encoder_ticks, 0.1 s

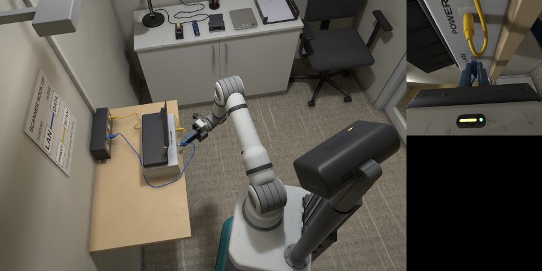R joints 60 61 101 67 97 107, 453 -270 50, 59 81 -1, 0 -1 -100, 12. Torso joints 538. Base. Camera 125 447 1246, 17 -53 -83, -98 -21 -7
2729,2739,3197,2814,3149,3262,12,538,0,0,2048

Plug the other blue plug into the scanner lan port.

2719,2739,3194,2824,3146,3266,0,538,0,0,2048
